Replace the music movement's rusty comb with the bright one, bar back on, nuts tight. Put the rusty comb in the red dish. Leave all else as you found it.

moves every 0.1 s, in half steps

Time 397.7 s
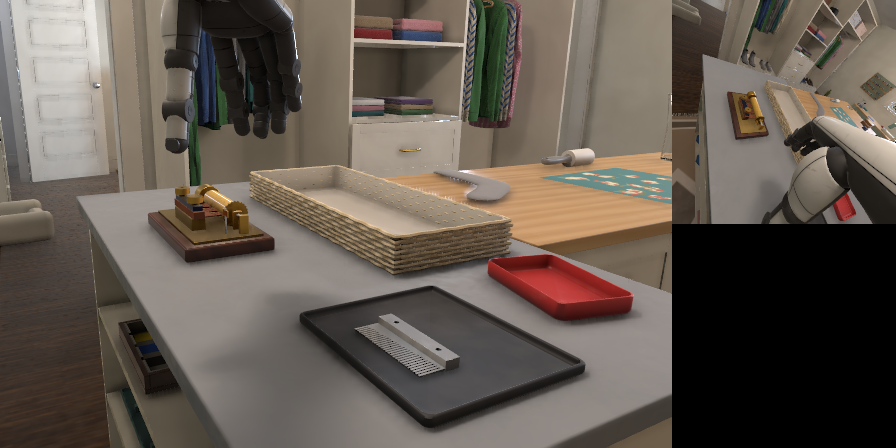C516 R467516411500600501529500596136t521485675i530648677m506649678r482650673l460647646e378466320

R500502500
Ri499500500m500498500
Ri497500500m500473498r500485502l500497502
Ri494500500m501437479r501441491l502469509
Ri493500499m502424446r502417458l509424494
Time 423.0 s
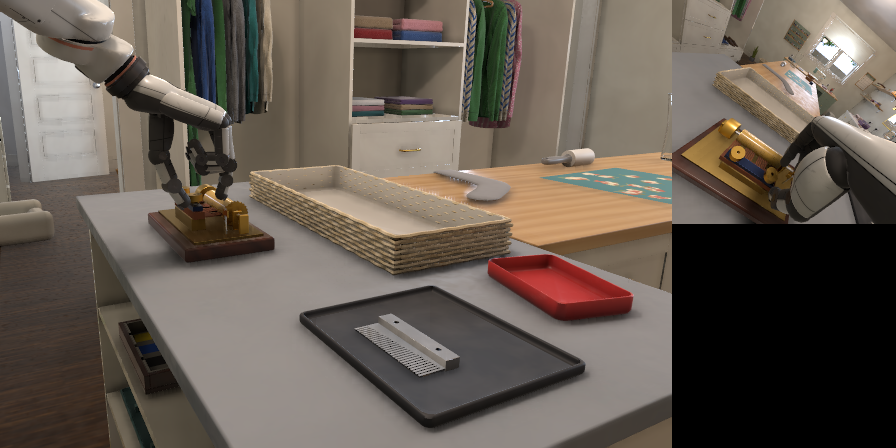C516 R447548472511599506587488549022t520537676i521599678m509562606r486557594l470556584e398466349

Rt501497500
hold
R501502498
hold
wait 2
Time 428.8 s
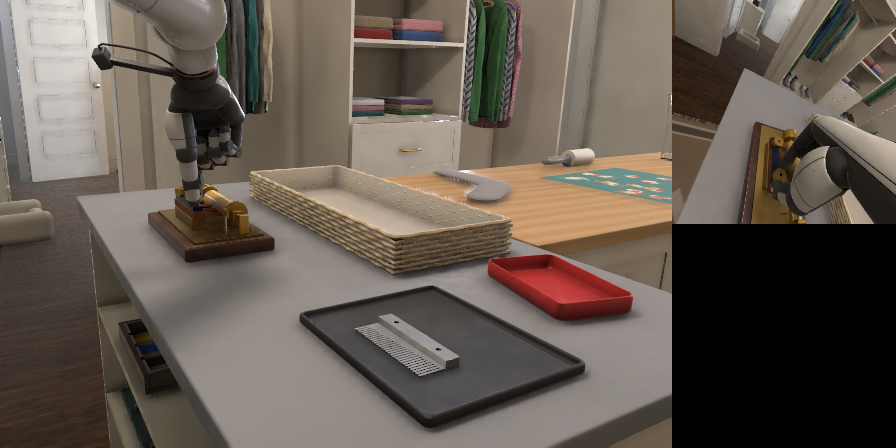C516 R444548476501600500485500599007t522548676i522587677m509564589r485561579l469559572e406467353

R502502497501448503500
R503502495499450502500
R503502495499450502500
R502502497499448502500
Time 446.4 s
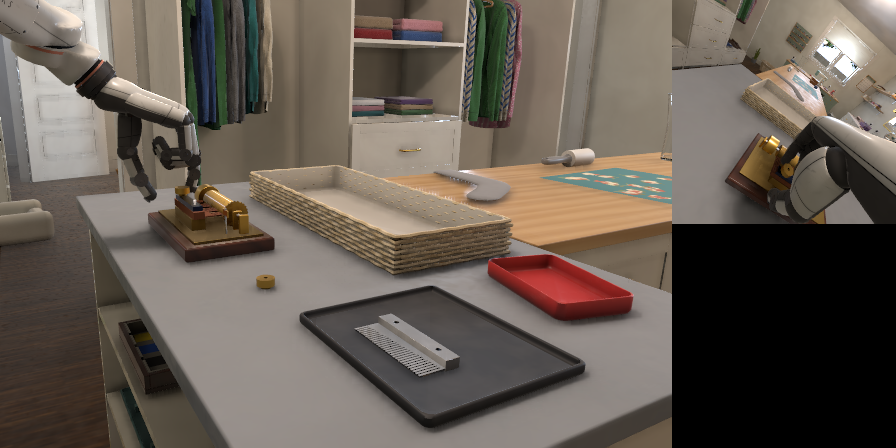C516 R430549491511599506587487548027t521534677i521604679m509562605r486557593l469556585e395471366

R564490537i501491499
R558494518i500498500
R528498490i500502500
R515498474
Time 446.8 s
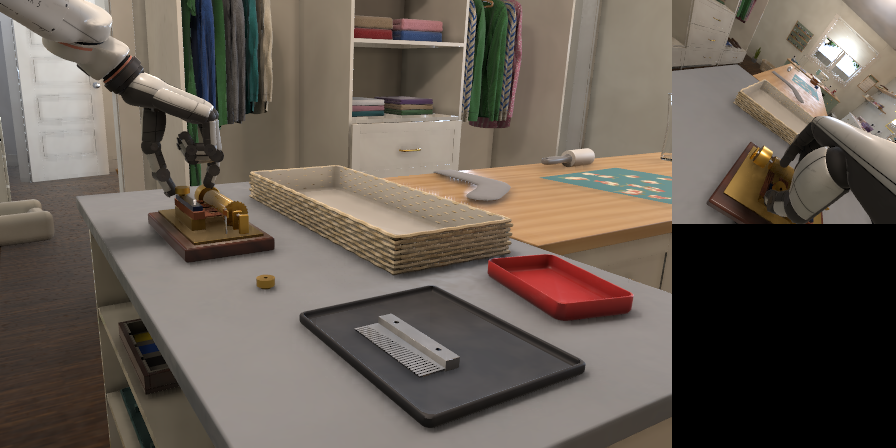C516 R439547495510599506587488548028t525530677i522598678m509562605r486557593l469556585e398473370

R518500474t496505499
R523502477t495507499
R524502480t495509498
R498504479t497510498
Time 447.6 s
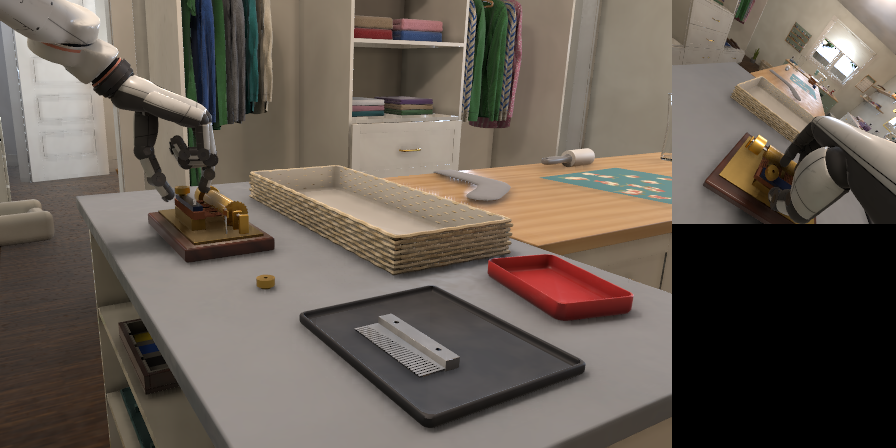C516 R438548488511599506587487548023t520535676i522598678m509562605r486557593l469556585e397470363

Rt501498501
hold
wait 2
R482504488
R468506480
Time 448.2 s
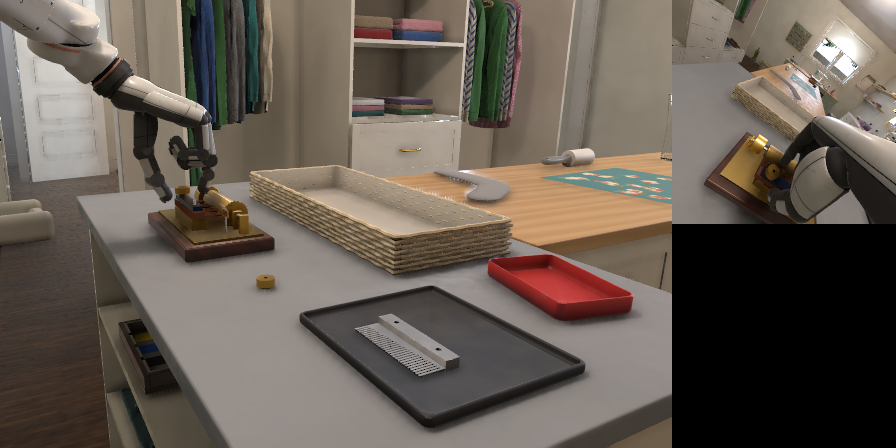C516 R436548487511599506587488548024t521534677i522598678m509562605r486557593l469556585e397469362

R472504491
R486504510
R489504519i500499500
R485502521
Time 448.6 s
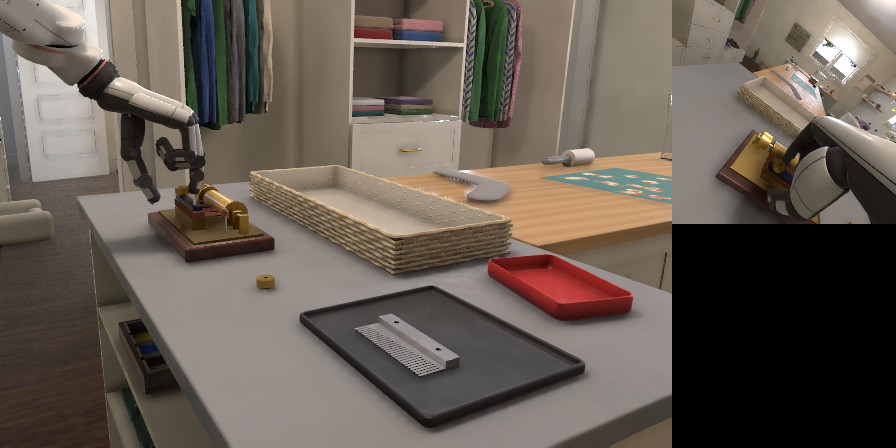C516 R432549487511599506587487548026t521534677i521602678m509562605r486557593l469556585e396470363

R483502517
R486500517i501493499
R522494528i501492499
R560490536i501492499
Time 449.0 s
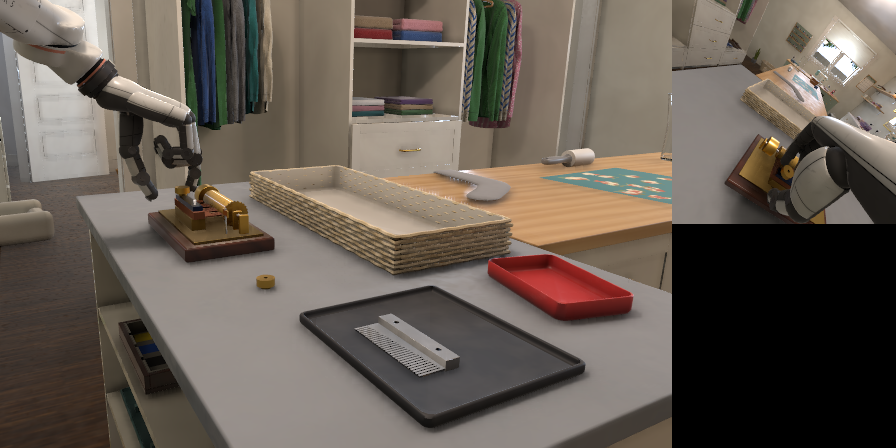C516 R432548493511599506587487548025t521534677i522599678m509561605r486557593l469556585e396472368

R556494517i500498500
R527498489i499501500
R517498475i499502500
R520502475t497504499
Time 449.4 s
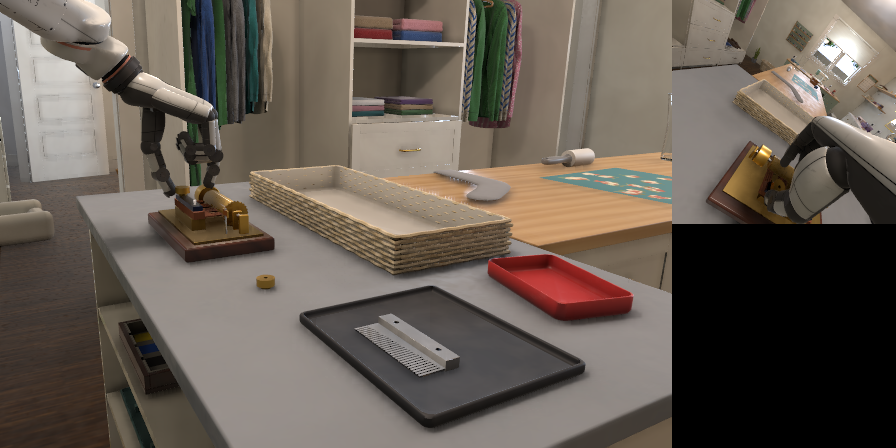C516 R439547494510599506587488548029t524529678i521598678m509561605r486557593l469556585e398472368

R523502477t496506498i500501500
R518502478t496508498
R480506469t498508498
R440510464t500506499
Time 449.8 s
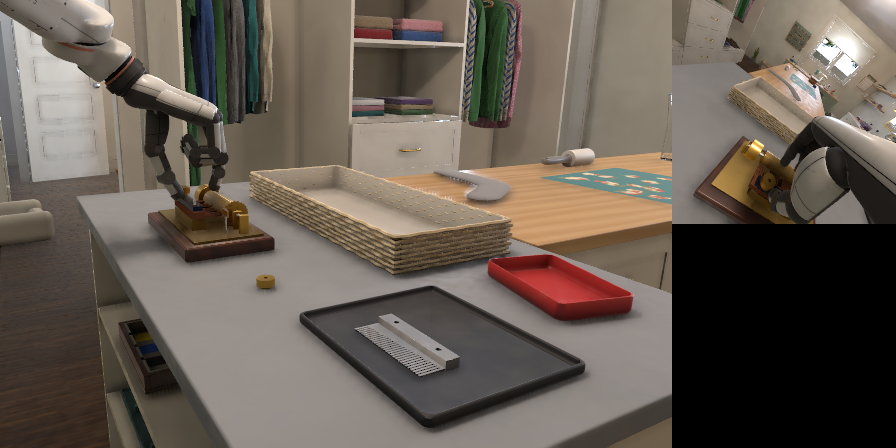C516 R440548489510599506587488548023t520535676i521599678m509562605r486557593l469556585e398470363

R444508479t501500500
R475504505t501498501
R489504519t501497501
R485502521
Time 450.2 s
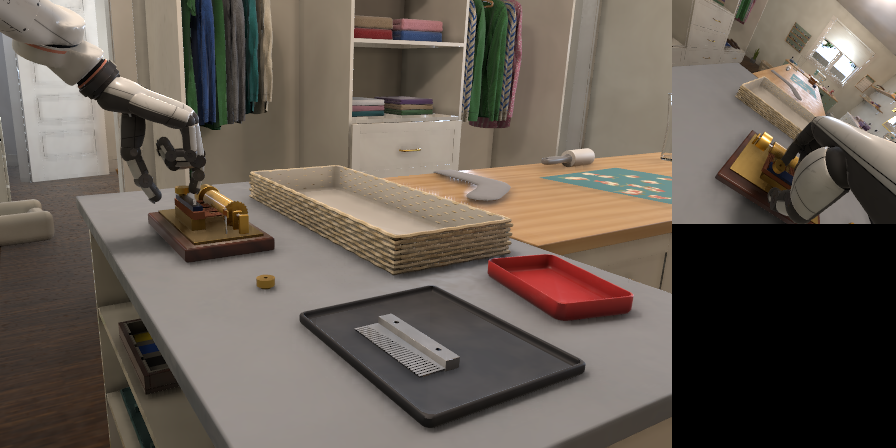C516 R432549488511599506587487548026t521535676i521602678m509562605r486557593l469556585e396470363

R481502516i501496499
R487500515i501494499
R522496528i501492499
R559490538i500492499
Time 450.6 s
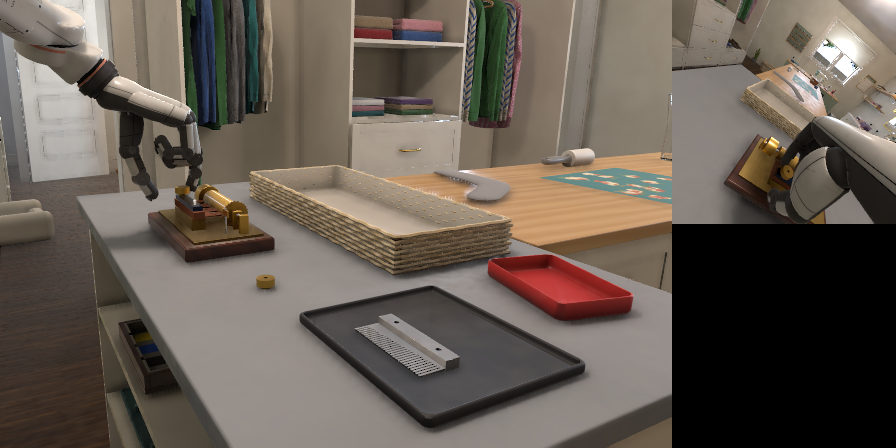C516 R432548493511599506587487548025t521534677i522599678m509561605r486557593l469556585e396472368

R555494519i500498500
R527498489i499501500
R515498474i500502501
R518500474t497504499
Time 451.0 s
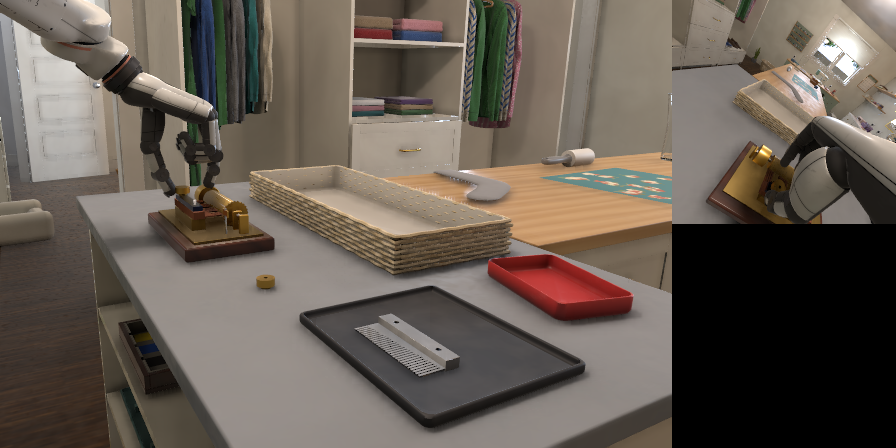C516 R439547494510599506587488548029t524529677i521598678m509561605r486557593l469556585e398472368

R523500477t496506499i500501500
R519502479t497508499
R480508469t498509499
R440510461t500507499
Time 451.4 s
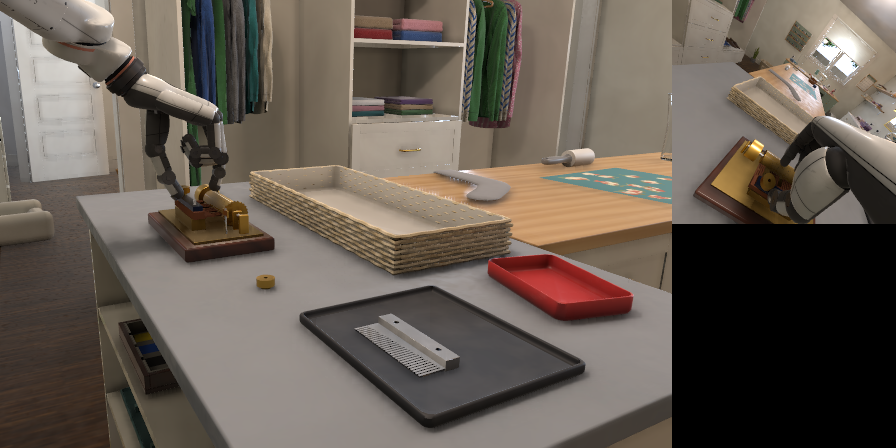C516 R440548489510599506587488548024t520535676i522599678m509562605r486557593l469556585e398470363

R444506479t501500500
R472504505t501497500
R489506519
R486504520i501497500
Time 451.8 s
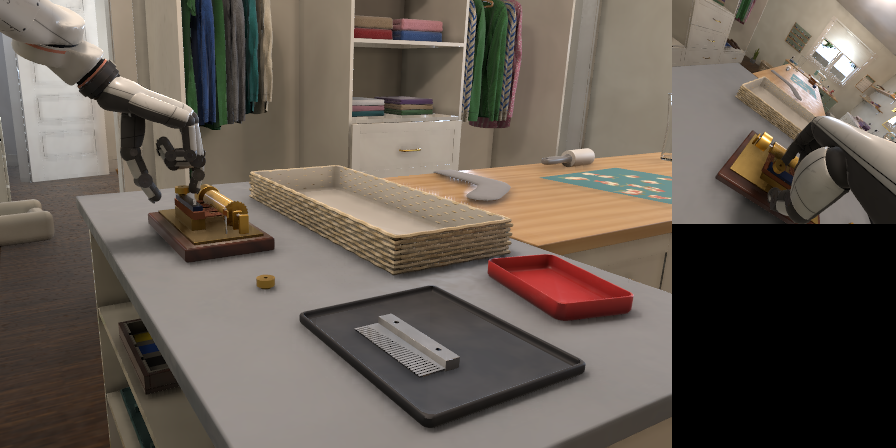C516 R432549488511599506587487548026t521535676i521602678m509562605r486557593l469556585e396470363

R481502516i501496500
R486498517i501494499
R522494528i501492499
R560490536i500492499
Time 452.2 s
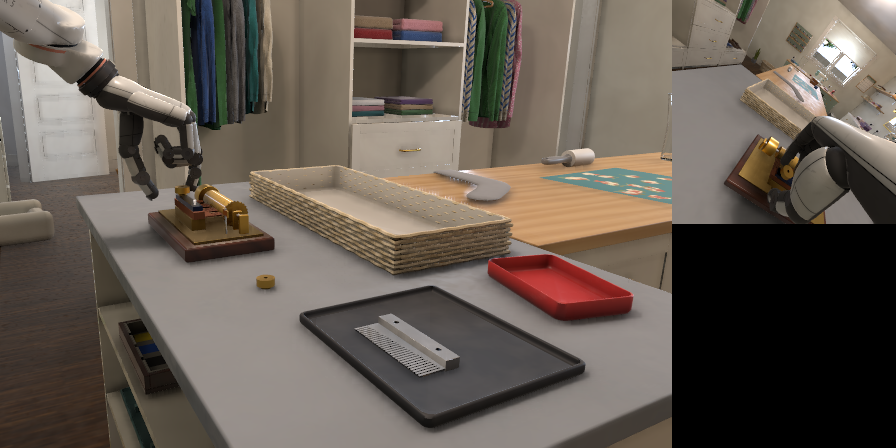C516 R432548493511599506587487548025t521534676i522599678m509561605r486557593l469556585e396472368

R555494519i500498500
R526498491i499501500
R515498474t499503500i499502500
R518500474t497504500
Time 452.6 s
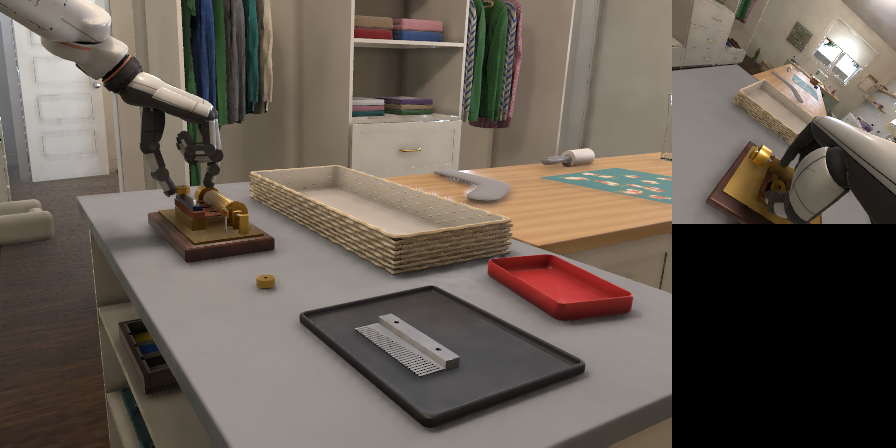C516 R438547495510599506587488548028t524530677i521598678m509561605r486557593l469556585e398472368

R523502477t496506500i500501500
R518502478t497508499
R478508468t498509499
R438510462t500507499
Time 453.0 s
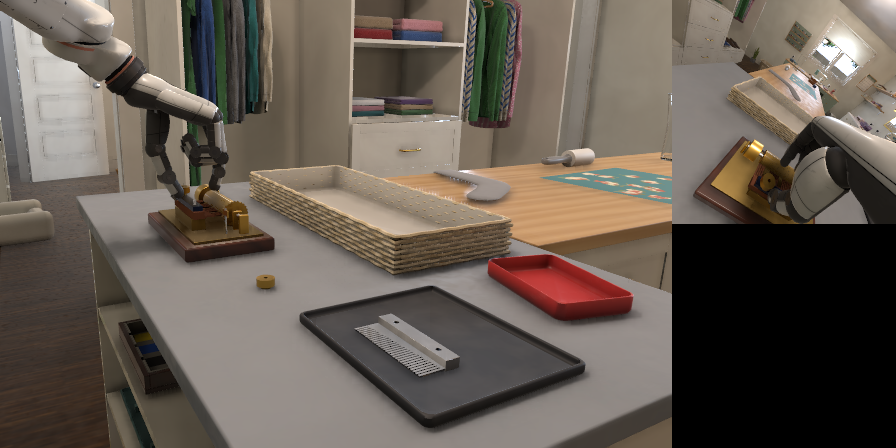C516 R440548489510599506587488548023t520535677i521599678m509562605r486557593l469556585e398470363

R444508479t501500500
R475504505t502497500
R489504519
R485502521
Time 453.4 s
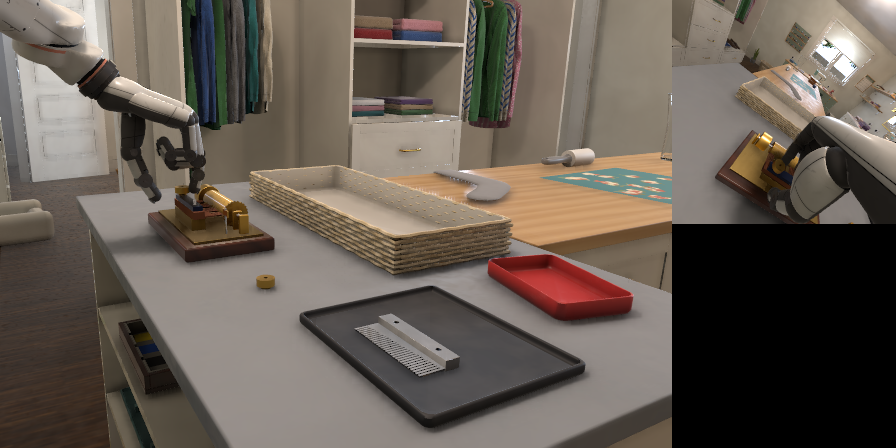C516 R432548488511599506587487548026t521535676i521602678m509562605r486557593l469556585e396470363

R481502516t500499500
R486500517i501494499
R522496528i501492499
R560490536i501492499
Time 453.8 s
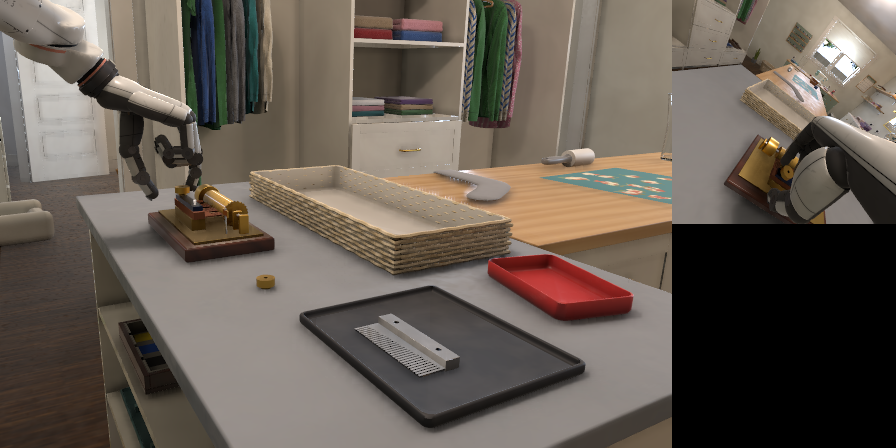C516 R432548493511599506587487548025t521534676i522599678m509561605r486557593l469556585e396472368

R554494517i500498500
R527498489i500502500
R515498474t499503500
R518500474
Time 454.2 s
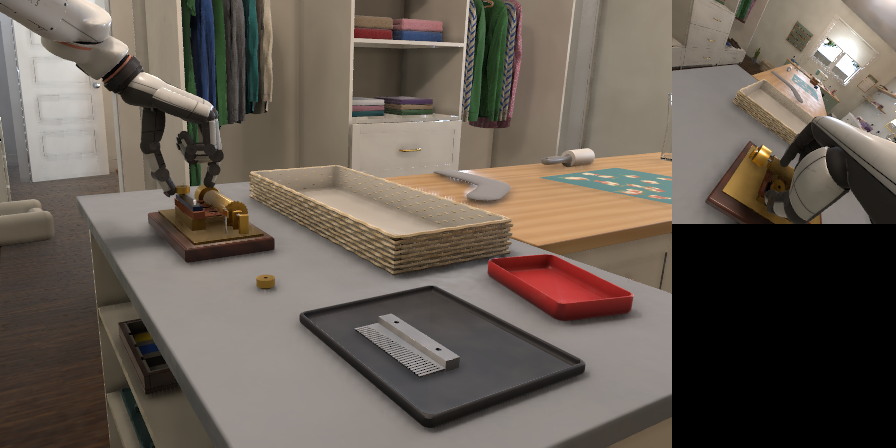C516 R439547494510599506587488548029t525529677i522598678m509562605r486557593l469556585e398472368

R523500477t495506499
R521502480t495508499
R496504481t497509499
R468506480t500507499
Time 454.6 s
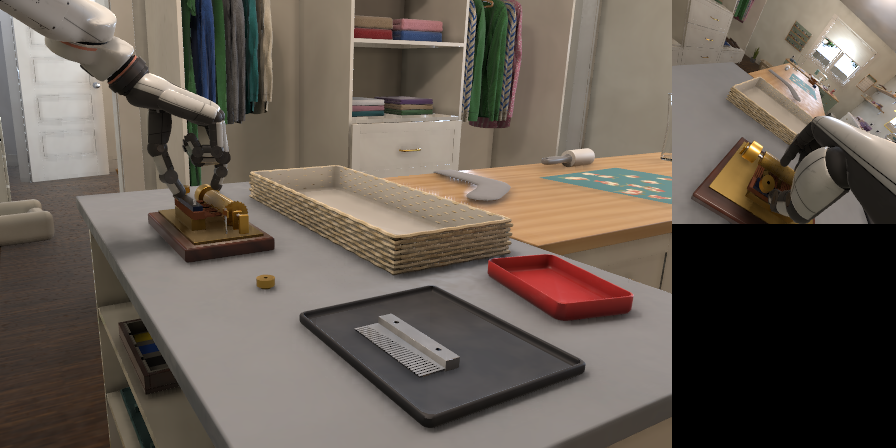C516 R442547490511599506587488548025t519534677i522599678m509562605r486557593l469556585e398470364

R470504484t501500500
Rt502497500
hold
hold
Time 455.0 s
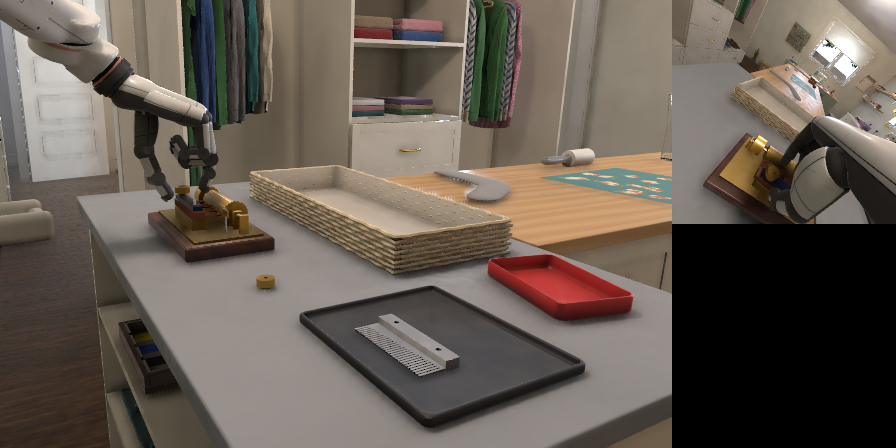C516 R438548488511599506587487548024t521534676i522599678m509562605r486557593l469556585e397470363

hold
R499500497
hold
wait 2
R483504486
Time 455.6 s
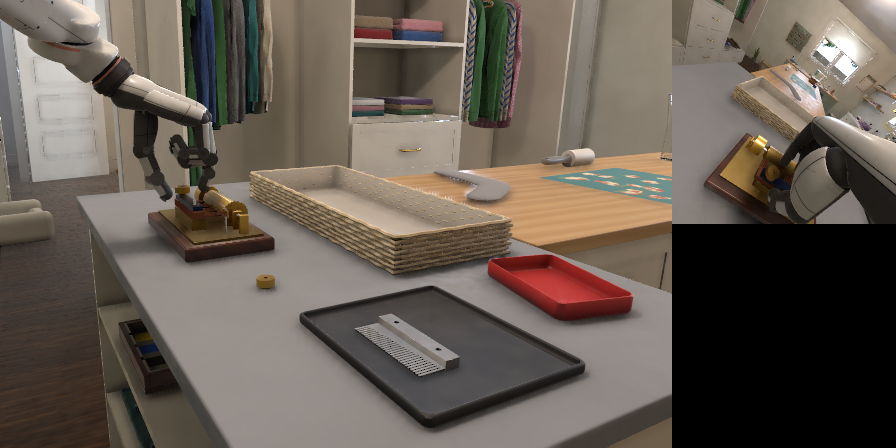C516 R437548488511599506587488548025t521534676i522599678m509562605r486557593l469556585e397470363

R466508479
R470506491
R486504510
R489502519i500497500
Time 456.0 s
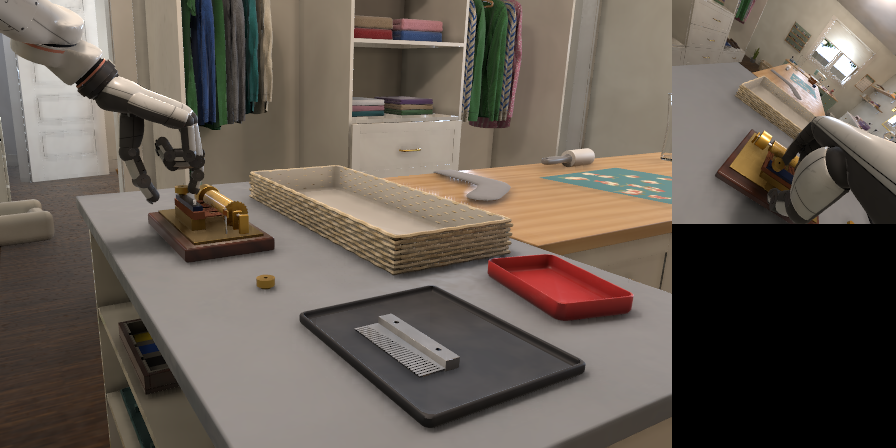C516 R432548487511599506587487548027t521534676i521603678m509562605r486557593l469556585e396469362

R485502521499498502500i500496500
R480502518i501494500
R486502517i501491499
R524496529i501489499
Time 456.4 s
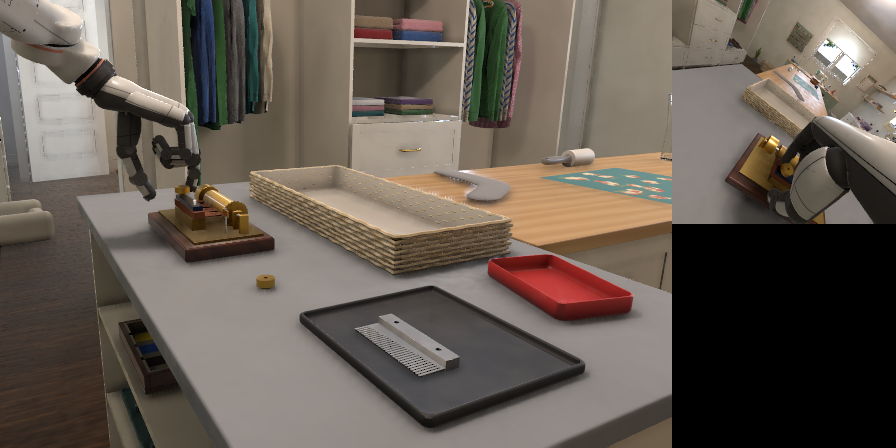C516 R430548491511599506587488548028t521534676i521604679m509562605r486557593l469556585e395471366

R562490538i501489498
R558494518i500498499
R527498489i500503500
R515498474
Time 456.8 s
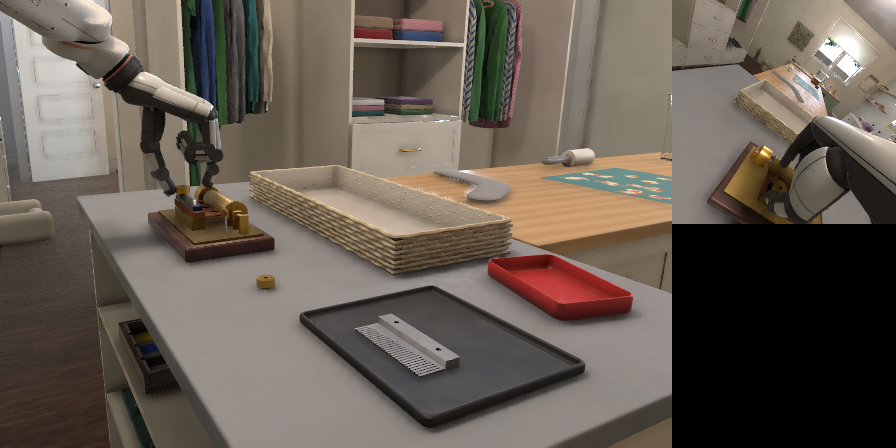C516 R438547494510599505587489549028t524530677i522597678m509562605r486557593l469556585e398472369

R518502474t497504500
R525502478t497506499
R519502479t497507499
R477506470t498508499
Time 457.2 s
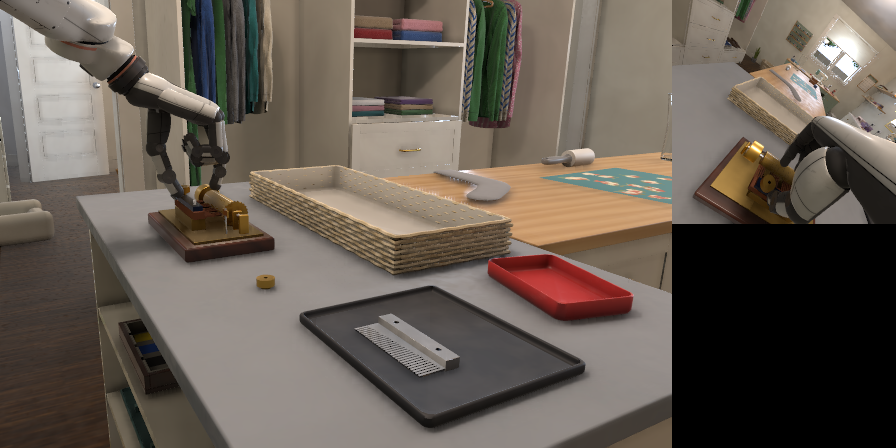C516 R442547490510599506587488549025t520534676i522598678m509562605r486557593l469556585e398471365

R434510462t500506499
R442508479t501500500
R473506503t501498500
R489504519t501497501i500498500
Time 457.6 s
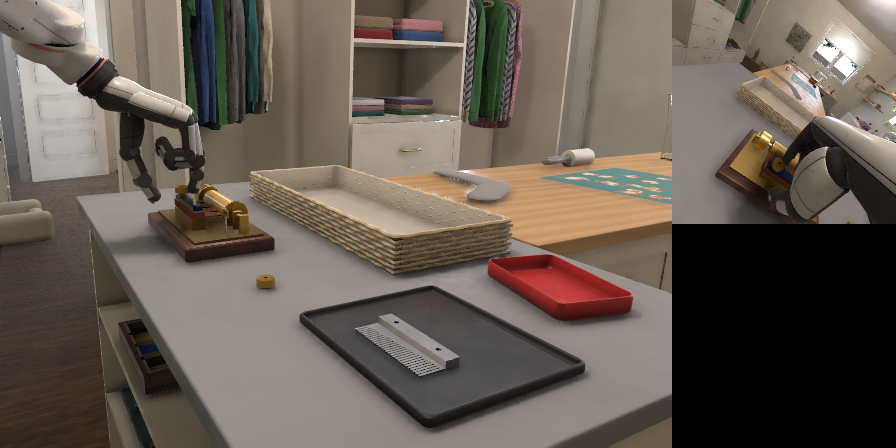C516 R432548487511599506587487548026t521535676i521603678m509562605r486557593l469556585e396469361

R485502521i501496500
R480504518
R486502517i501492499
R524496529i501490499
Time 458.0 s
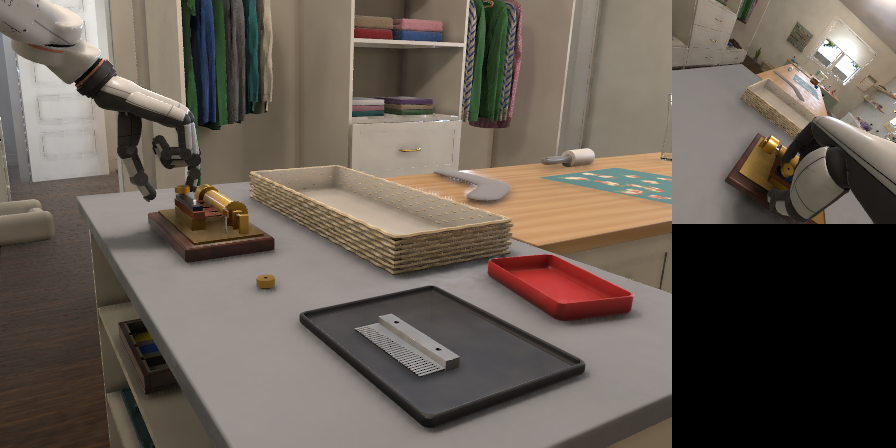C516 R430548491511599506587488548028t521534677i521604679m509562605r486557593l469556585e395471366

R562490538i501490499
R556494517i500498500
R527498489i499502500
R515498474t499503499i499503500
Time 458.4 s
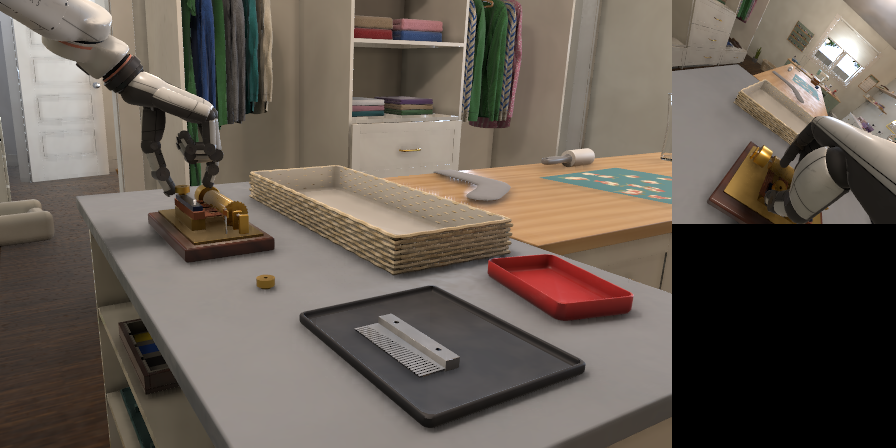C516 R438547494510599506587489549028t524530678i522597678m509562605r486557593l469556585e398472369

R518500474t497504499
R523502477t496506499
R518502481t496507499i500501500
R477508470t498508498
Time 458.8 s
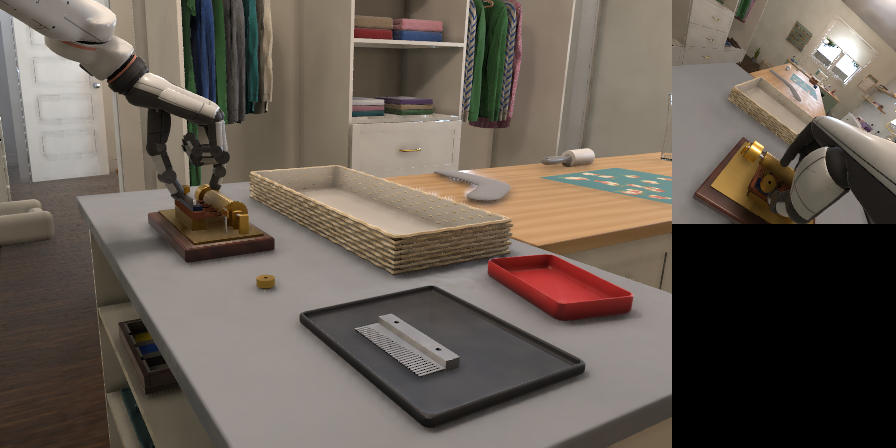C516 R442547490510599506587488549025t520534677i521599678m509562605r486557593l469556585e398471365

R435510460t500506499
R443508477t501500500
R474504506t502497501
R488504518t501497501
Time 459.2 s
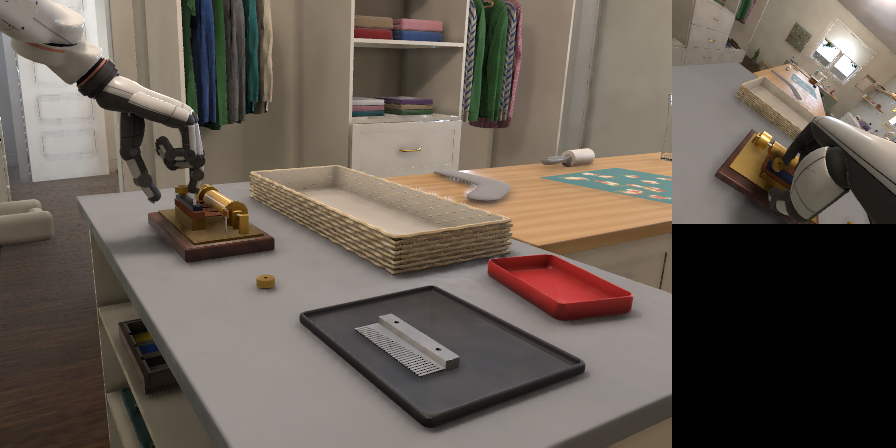C516 R432548487511599506587487548026t521535676i520603678m509562605r486557593l469556585e396469362

R485504521
R480504518t500499500i501494499
R486502517i501492499
R524496529i501490499
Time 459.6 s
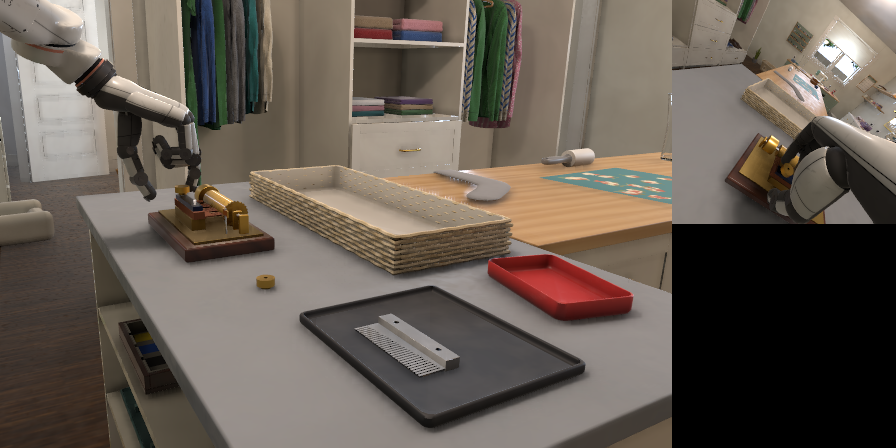C516 R430548492511599506587488549027t521534677i521602678m509561605r486557593l469556585e395471366

R562490538i501490499
R558492518i500498500
R528498490i500502500
R514498476i500503500
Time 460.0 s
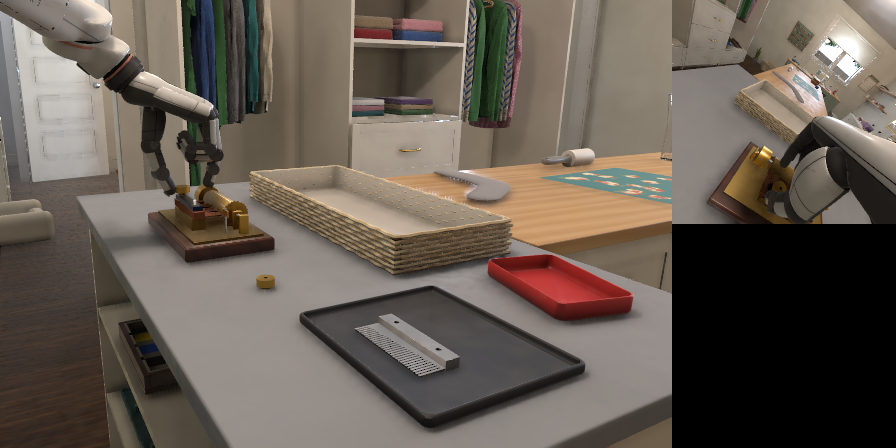C516 R438547495510599505587489549028t524530677i522597678m509562605r486557593l469556585e398472369

R518500474t497505499
R523502477t496506499
R521502480t496508499
R495504479t498509499
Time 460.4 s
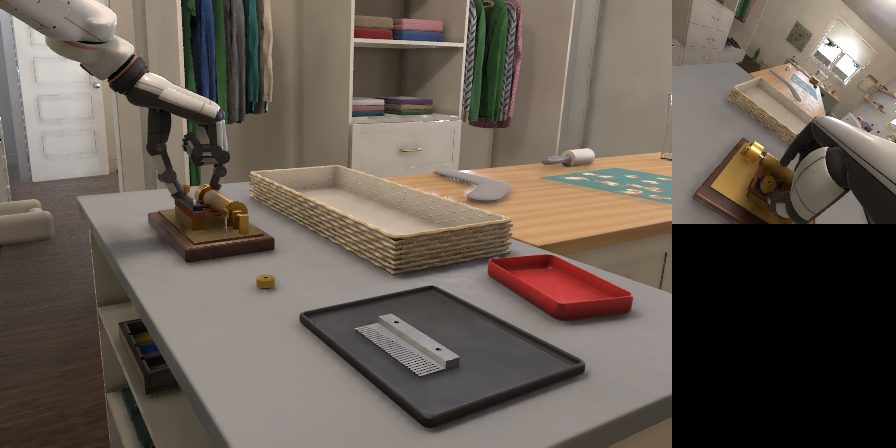C516 R442547491510599506587488549027t520531677i522599678m509562605r486557593l469556585e398471365

R469504478t500507499
R471504485t501500500
Rt501497500
hold
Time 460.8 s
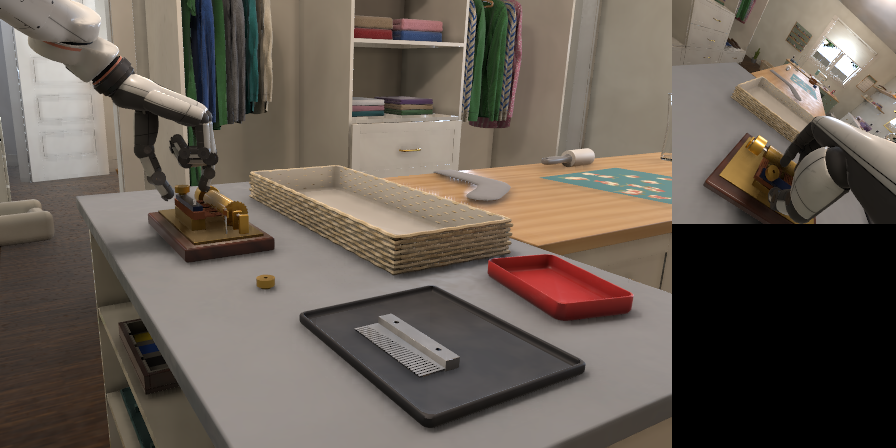C516 R438548488511599506587488549024t520535676i522599678m509562605r486557593l469556585e397470363

Rt501498500
hold
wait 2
R498502511494508513500
R492502522490518522500
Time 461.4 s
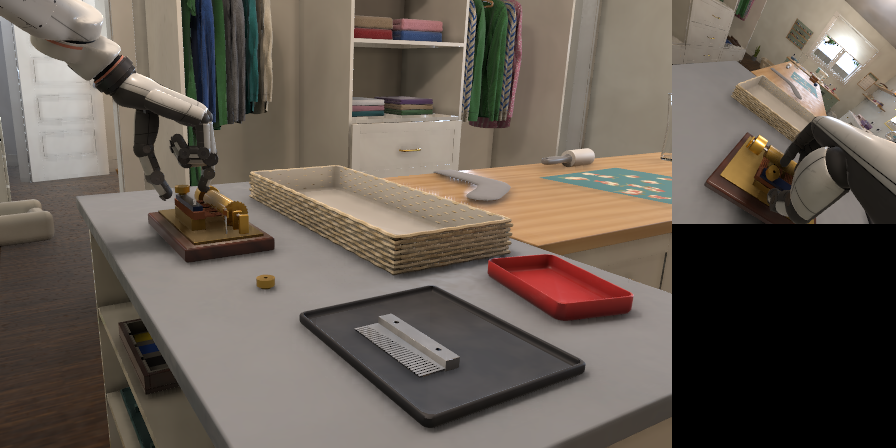C516 R437548488509599505587489548025t521534676i522599678m509562605r486557593l469556585e398471365

R493502517491530516500
R497500505498544506500
R499500497500550500500
R501502498498552499500
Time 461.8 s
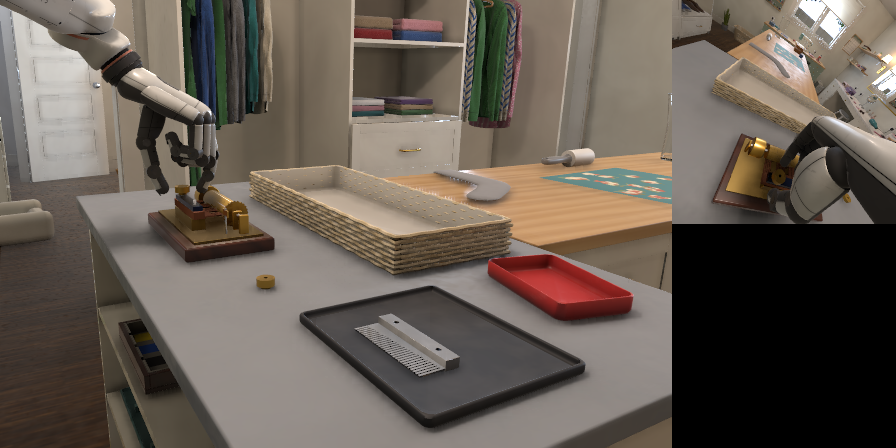C516 R436547491500600501598500519025t521534676i522599678m509562605r486557593l469556585e398476377

R501502498498552499500
R501504498500552500500
R502502497498552499500
R504502498498552499500
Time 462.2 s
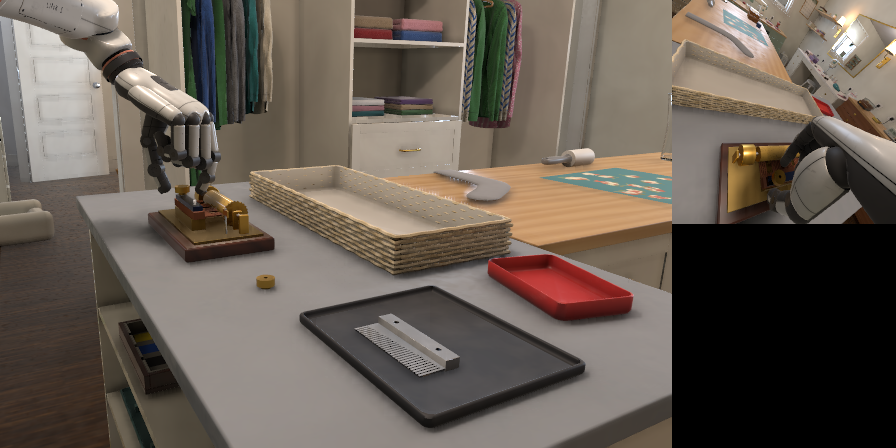C516 R436547491500600501598500479025t521534676i522599678m509562605r486557593l469556585e397485389

R502502497498552499500
R502502497497548501500
R501504498497530501500
R502506497
